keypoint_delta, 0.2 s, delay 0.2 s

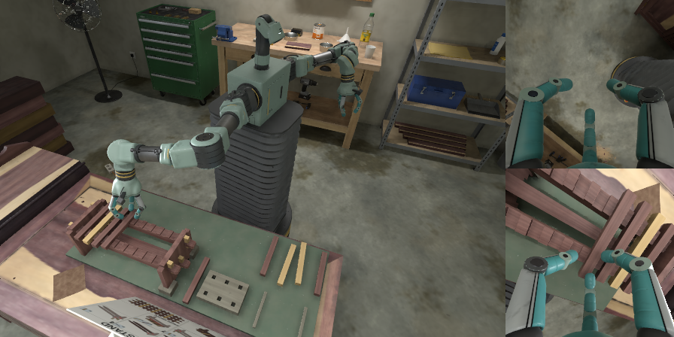R -416 786 627, -10 97 -23, -94 -1 35, 40, tips 0 -29 147, 24 14 146, -24 14 146. L 486 696 1214, 19 97 -18, -63 -2 -77, 59, tips 0 37 146, 33 -19 147, -33 -19 147. Base. Camera 969, 2 67 74, 100 -3 0

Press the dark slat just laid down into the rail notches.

R512520549511478454502490454t500500500i500500500m499500501 L500500500497500497502500504t500500500i500500500m500500500 B500500500
